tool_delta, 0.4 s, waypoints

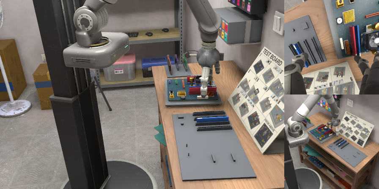R 256 592 1220, 0 100 1, 35 0 94, 143, tips 0 -84 176, 30 125 157, 0 82 178, -30 125 157. Base. Camera 717, -3 46 89, 100 7 0

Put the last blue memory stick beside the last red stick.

R475430496501500567500t500500500i500500500m500501500r500500500 B500500500
